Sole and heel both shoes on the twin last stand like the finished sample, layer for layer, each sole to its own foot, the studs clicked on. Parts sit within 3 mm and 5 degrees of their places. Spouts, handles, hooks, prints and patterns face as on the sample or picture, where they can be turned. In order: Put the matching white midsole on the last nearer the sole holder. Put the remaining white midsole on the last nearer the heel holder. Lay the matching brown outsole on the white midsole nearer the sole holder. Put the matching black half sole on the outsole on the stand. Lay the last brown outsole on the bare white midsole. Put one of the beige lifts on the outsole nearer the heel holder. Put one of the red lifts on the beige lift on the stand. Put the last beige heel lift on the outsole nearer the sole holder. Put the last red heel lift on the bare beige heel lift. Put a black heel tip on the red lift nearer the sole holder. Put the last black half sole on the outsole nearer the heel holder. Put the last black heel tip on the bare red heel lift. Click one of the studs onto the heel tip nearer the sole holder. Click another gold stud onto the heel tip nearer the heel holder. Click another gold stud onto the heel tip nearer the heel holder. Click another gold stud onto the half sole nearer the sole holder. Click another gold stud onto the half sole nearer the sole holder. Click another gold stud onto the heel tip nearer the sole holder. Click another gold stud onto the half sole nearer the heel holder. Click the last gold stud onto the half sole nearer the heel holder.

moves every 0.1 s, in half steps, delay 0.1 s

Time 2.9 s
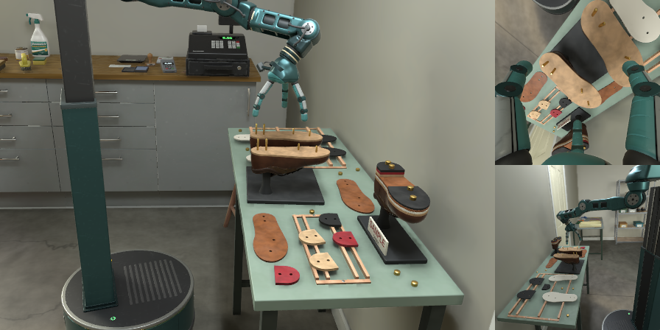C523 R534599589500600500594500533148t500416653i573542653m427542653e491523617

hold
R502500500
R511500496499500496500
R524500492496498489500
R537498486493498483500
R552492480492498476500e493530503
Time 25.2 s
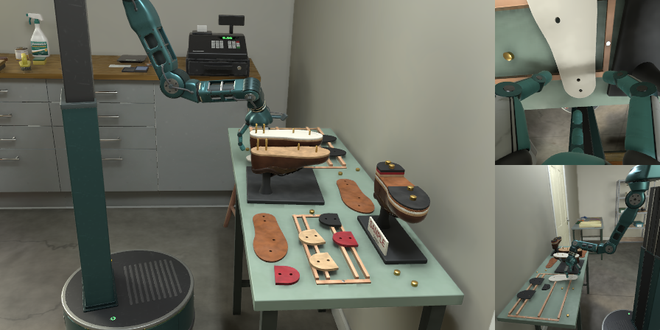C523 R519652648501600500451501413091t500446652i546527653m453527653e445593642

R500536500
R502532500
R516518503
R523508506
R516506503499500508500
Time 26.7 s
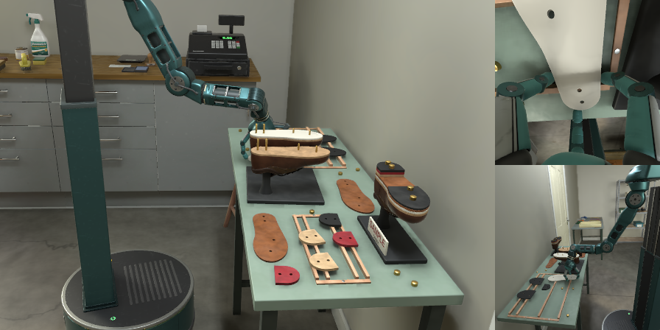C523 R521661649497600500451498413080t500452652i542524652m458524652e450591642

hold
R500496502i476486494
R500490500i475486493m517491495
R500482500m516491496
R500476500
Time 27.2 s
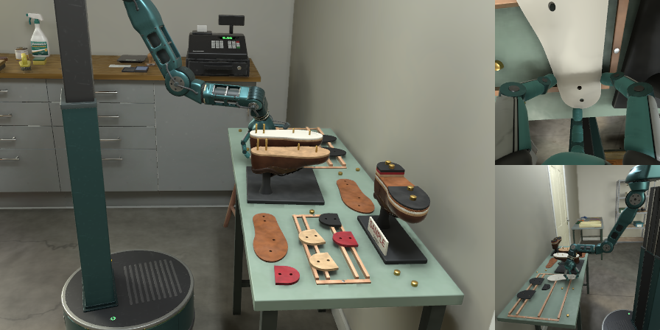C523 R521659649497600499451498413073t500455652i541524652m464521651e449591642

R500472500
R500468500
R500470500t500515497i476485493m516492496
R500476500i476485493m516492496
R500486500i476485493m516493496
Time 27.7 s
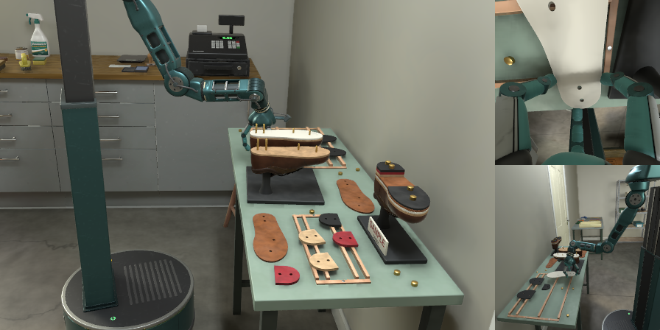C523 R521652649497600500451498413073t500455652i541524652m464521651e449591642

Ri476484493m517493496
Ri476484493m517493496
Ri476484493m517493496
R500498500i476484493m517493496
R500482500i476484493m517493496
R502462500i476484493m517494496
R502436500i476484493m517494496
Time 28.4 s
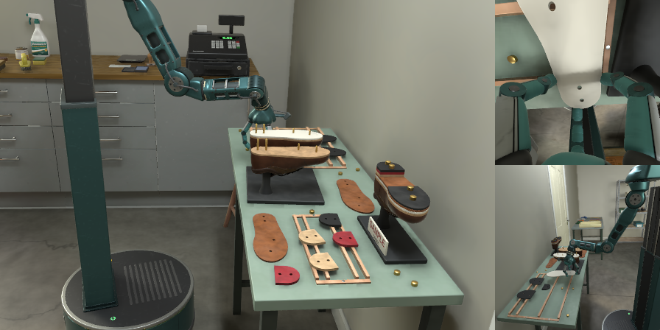C523 R521649649497600500451498413072t500456652i541524652m464521651e449592642

R504414501i476484493m517494496
R507402497500502500500i476483493m517494496
R510400491500504500500i476483493m517494496
R512402480500506500500i476483493m517495496
R516406468500508500500i476483493m517495496
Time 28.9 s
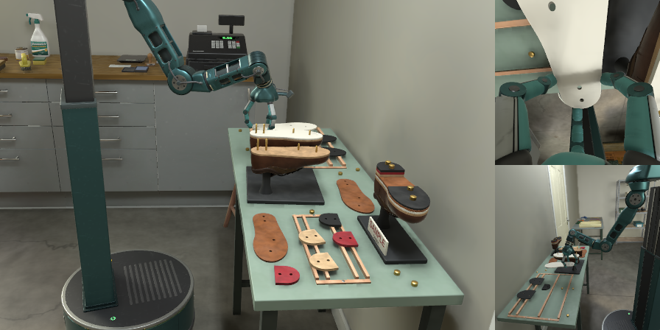C523 R523628648498600499450498414072t500456652i541524652m464521651e453589642

R515418446498510500500t501515497i476483492m517495496
R514434427498512500500t501515497i476483492m517495496
R511456413500510500500t501515497i476483492m517495496
R506474404500510500500t501515497i478483493m517496496
R501488397498508500500t501515497i478483493m516496496
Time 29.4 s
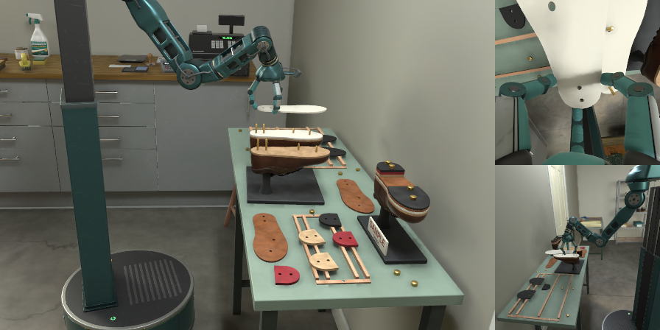C523 R526608633498600499442498418072t500455652i541524652m464521651e461583634

R499498396498506498500t501515497i477483493m516496496
R495506398500504498500t501515497i477483493m516496497
R491510399500504500500t501515497i477483493m516496497
R489514399t501515497i477483493m516496497
R486518400t501515497i478483493m516497497
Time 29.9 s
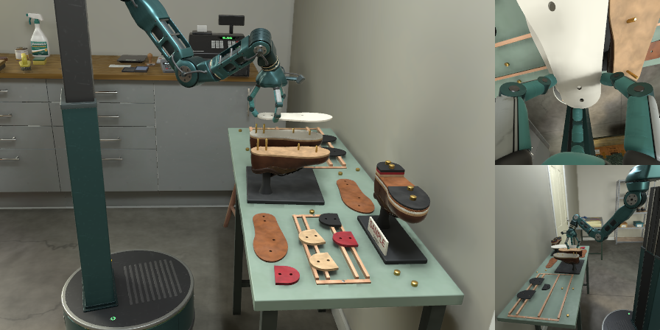C523 R525608606499600499438499422073t500455652i541524652m464521652e462578620

R485520406498500498500t501515497i478483493m516497497
R486520414t501514497i478483493m516497497
R487516433t501514497i477483493m516497497
R490510454t501514497i477482493m516497497
R495506479t501515497i477482493m515497497
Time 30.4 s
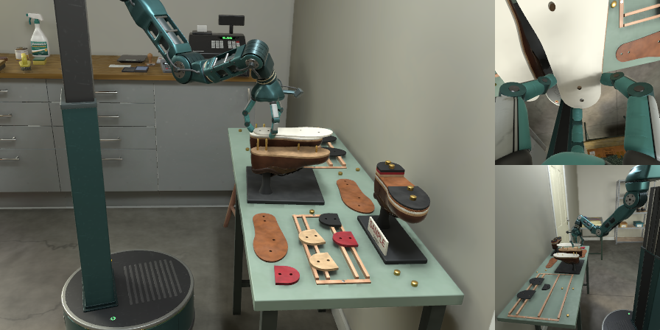C523 R522613582499600499438499422073t500455652i541524652m464521652e461572608

R499500494t501515497i478482493m515498497
Rt501514497i478483493m515498497
Rt501514497i478482493m515498497
R500502502t501514497i478482493m515498497
R500508500t501514497i478482493m515498497
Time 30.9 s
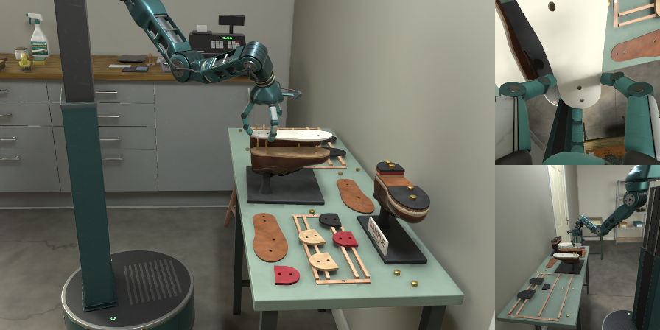C523 R521613579499600499438498422073t500455652i541524652m464521652e461572607

R498514500t501514497i478482493m515498497
R498516500t501514497i478482493m515499497
R500516502t501514497i478482493m515499497
R500510502t501514497i478482493m515499497
Rt501514497i478482493m515499497
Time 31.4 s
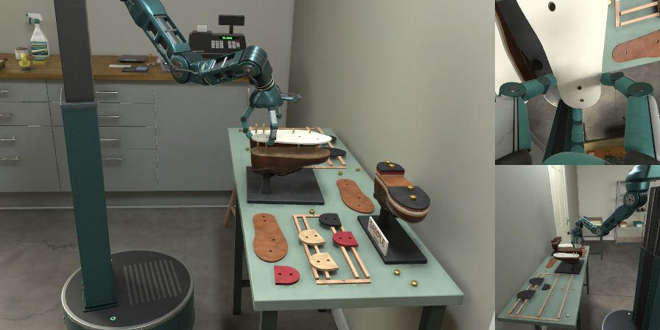C523 R521617579499600499438499422073t500455652i541524652m464521652e460572607

Rt501514497i479482493m515499497
Rt501514497i479482493m515499497
Rt501514497i479481493m515500497
Rt501514497i479481493m515500497
R500504500t501514497i479481493m515500497
R500512500502500500500t501514497i479481493m515500497
R500518500t501514497i479481493m516500497
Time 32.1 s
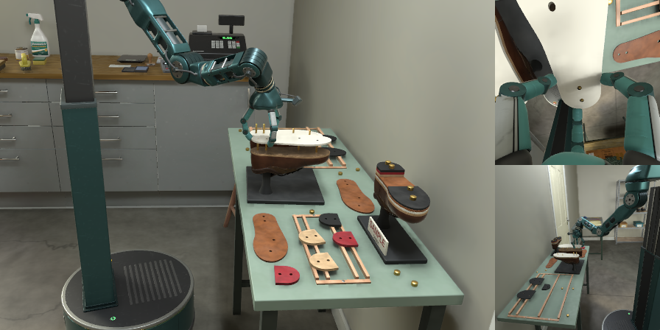C523 R521618579499600499438499422073t500455652i541524652m464521652e460573607

R500520500500500500500t501514497i479481493m516500497
R500522502t501514497i478481493m516501497
R500522502t501514497i479481493m516501497
R500520502t501514497i480481493m516501497
R500518502t501514497i480481493m516501497
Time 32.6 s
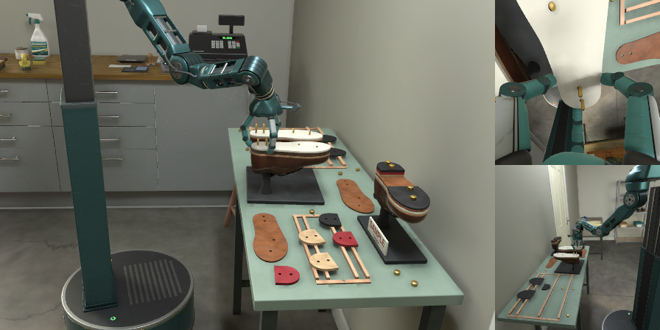C523 R521623579499600499437499422073t500456652i541524652m464521652e460573608

R500514500t501514497i480481493m516501497
Rt501514497i479480493m516502497
Rt501514497i480481493m516502497
Ri480481494m516502498
Ri481481494m516502498
Rt500507499i490490498m507500499
Rt500501500i499500500m501500500
Rt500499500i501500500m499500500
Rt500498500i501500500m499501500
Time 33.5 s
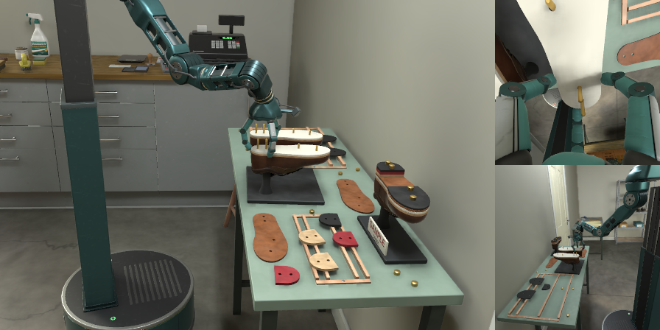C523 R521626579499600499437499422076t500454652i543525652m463521652e460573608

Rt500498500i501500500m498501500
Rt500497500i501501500m498501500
Rt500493500i506503500m492505500
hold
Ri503502501m494504501
Ri499500501
R500488500i498499500
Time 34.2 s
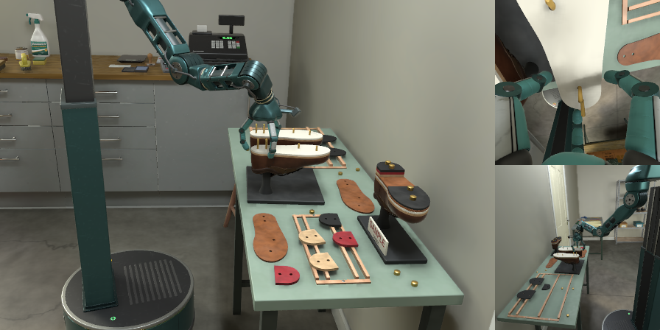C523 R521626579499600499438499422091t500446652i548528652m455526652e460573608

R500468500500502500500t500500501
R502444502500508500500
R501422504500516498500
R499420504500518498500t500495500i505503500m495503500
R497434504502516500500t500491500i508505500m492505500
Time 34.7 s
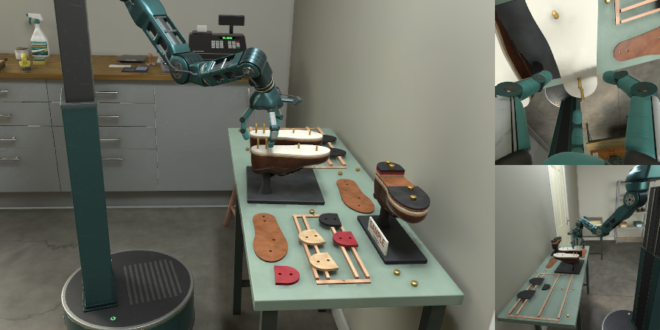C523 R521615580500600499433499426091t500446653i546527652m454527653e460573608

R499460504502512500500
R502484502
hold
R500500500
hold
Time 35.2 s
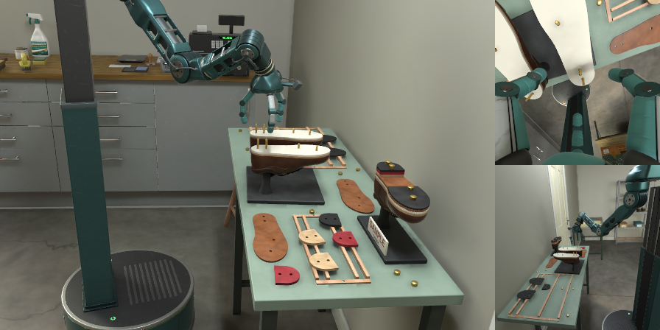C523 R521606580500600500427500432108t500437653i554531652m446531653e460572607

B497500496
B489500483
B476501465
R493498495 B465502449
R487496492 B457502438
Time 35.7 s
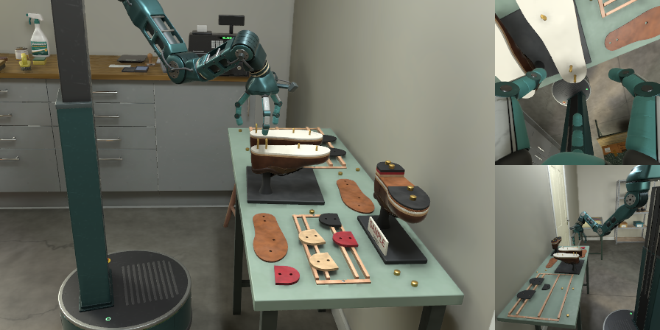C523 R515606574499600500424499435109t500437653i554531652m446531653e455572603

B454503434
B454503434
B459502441
R505500505 B467501455
B479501469
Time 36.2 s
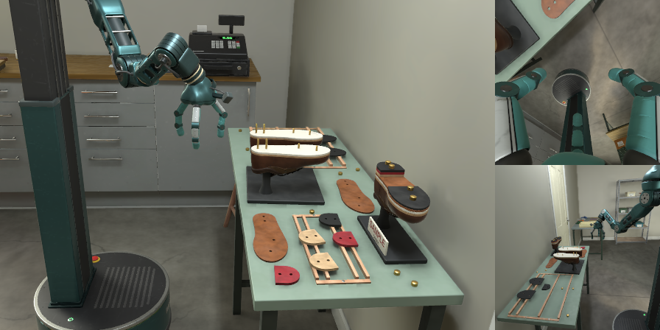C523 R475605543500600500412500453109t500437653i554531652m446531653e422572584

B491500485
R508502501 B502500492
R512504504 B511500488
B518500476
R502502498 B525500465
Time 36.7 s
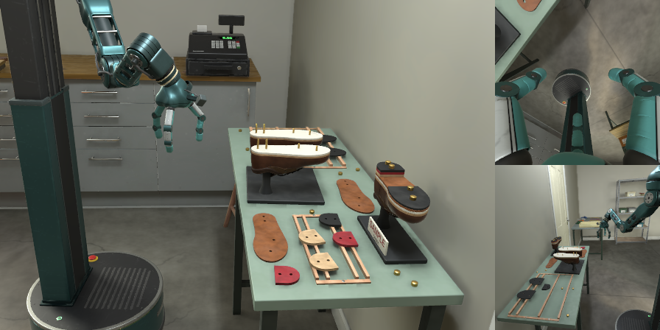C523 R461605534500600500408500461109t500437653i554531652m446531653e414572580

B531499455
B537498447
B543498439
B549497434
B552497428
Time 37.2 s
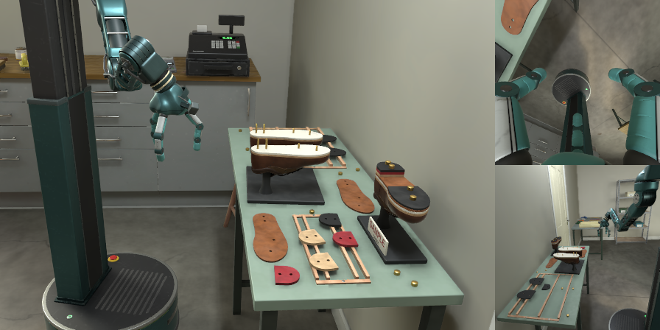C523 R460605517500600500403500477109t500437653i554531652m446531653e421572571

R500502498 B555496423
R498500498500502500500 B558496420
R496500497 B560495418
B560495417
B559495417
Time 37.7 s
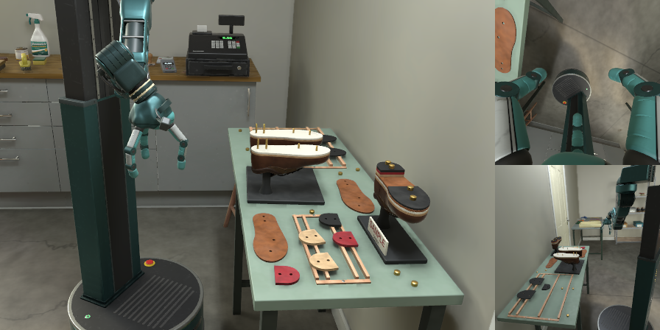C523 R452605490500600500400500506109t500437653i554531652m446531653e430572552

B558495421
B557496423
B554496428
B550496432
B546497437
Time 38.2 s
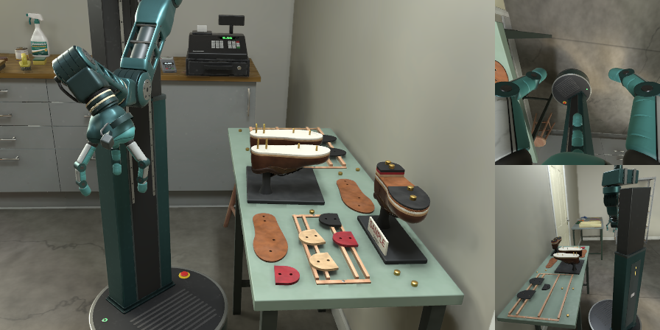C523 R438606467500600500405500532109t500437653i554531652m446531653e433572531

B540497447
R500498502 B534498454
B527498463
B520499474
R499498504500498500500 B513499483
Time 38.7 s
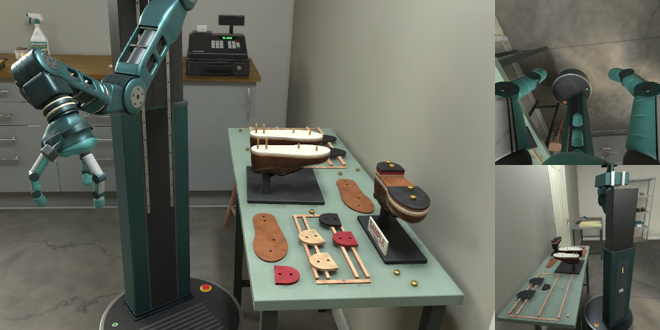C523 R422606451500600500415500552109t500437653i554531652m446531653e431572517

R502498502 B506499491
hold
hold
hold
hold
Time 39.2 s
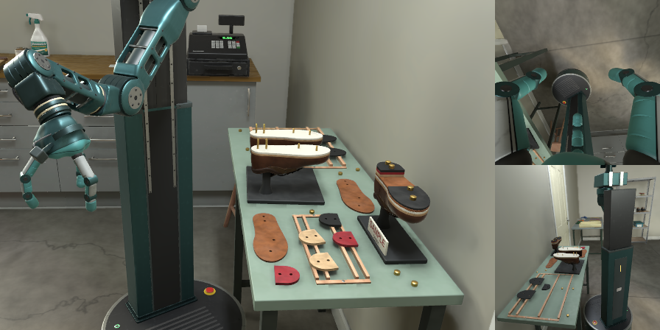C523 R420605449500600500416500554109t500437653i554531652m446531653e431572515

hold
hold
hold
hold
R506508499498492500500 B500500500
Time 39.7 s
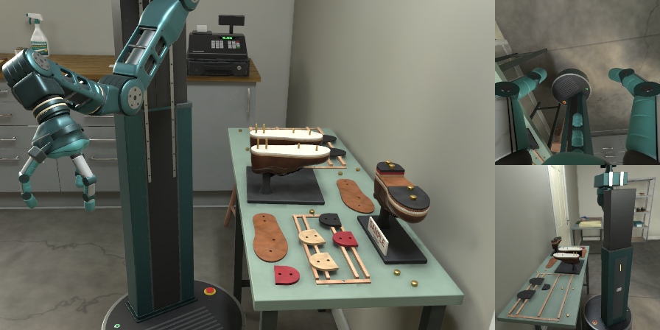C523 R420605449500600500416500554109t500437653i554531652m446531653e431572515

R515518494498484502500
R524530492496476501500
R528538489496470501500
R532542489495464503500
R532540489493462503500
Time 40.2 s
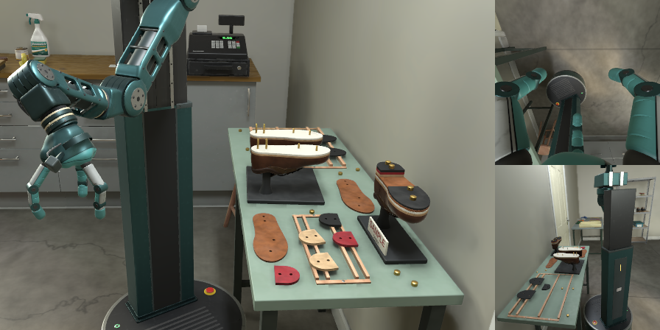C523 R424611448499600498408500540109t500437653i554531652m446531653e433573514

R532540491493462503500
R532538491493462503500
R532536491495462503500
R532534491495462503500
R530532493495462503500
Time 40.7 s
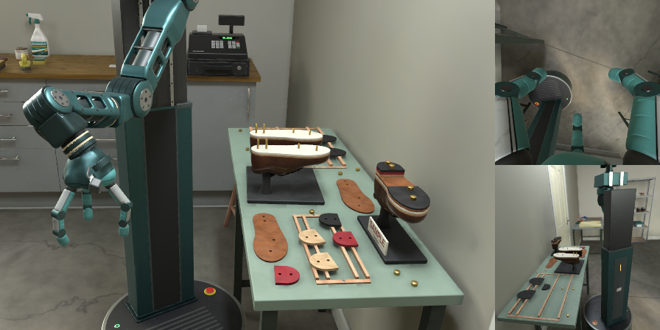C523 R432622445498600492400499506109t500437653i554531652m446531653e437573513

R529532495495462503500
R529530495495464503500
R529530497495464505500
R529528497495462505500
R531526497495462505500
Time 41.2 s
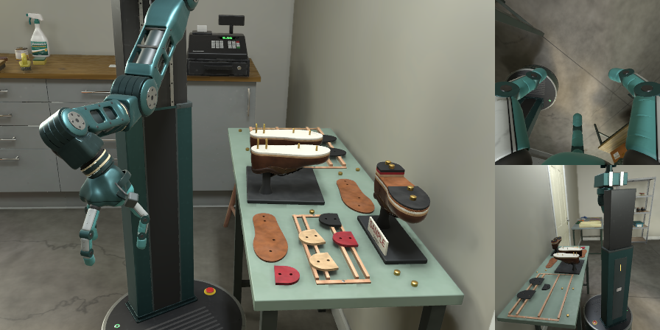C523 R440630443498599487404494472109t500437653i554531652m446531653e441571510

R529524499497462506500
R528524501497462506500
R526522500497462506500
R526522500497462506500
R526520500497464506500
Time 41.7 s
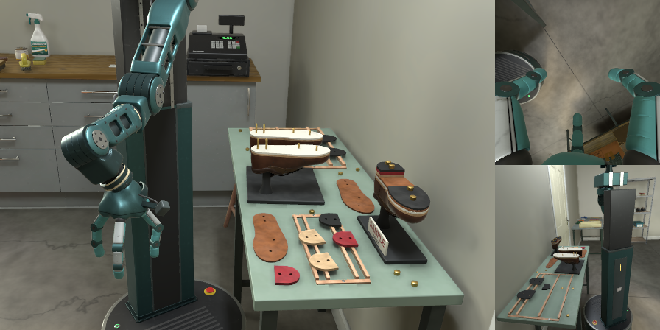C523 R448637443498599483420488441109t500437653i554531652m446531653e446569507

R528520501497464506500
R528518503497462506500
R526516504497462506500
R526516504497464508500
R526514504499464508500
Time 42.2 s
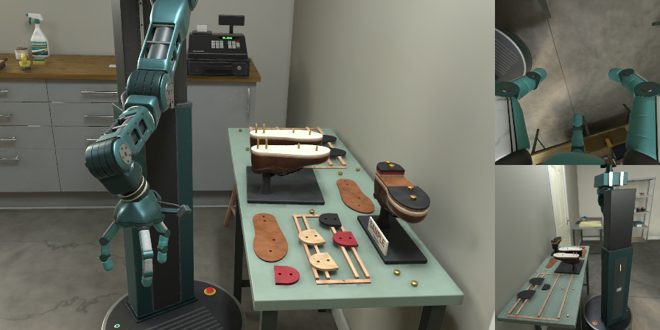C523 R455642443500598480446483418109t500437653i554531652m446531653e451566504

R525514506499462508500
R525512506499462506500
R525512508499462506500
R525510506499464508500
R525510508497464508500
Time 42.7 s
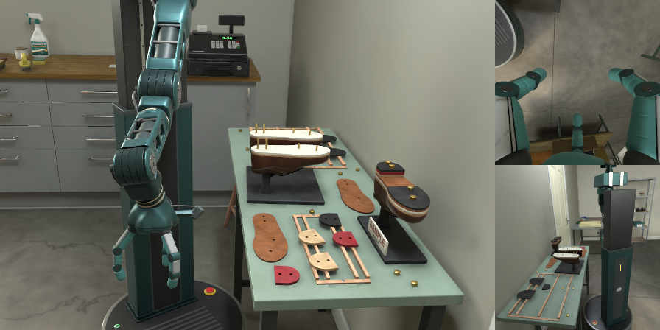C523 R461645445501598478478479405109t500437653i554531652m446531653e458566504

R525510508497462508500
R523510510499462508500
R525508510499464508500
R524508512499464508500
R524506512499462508500
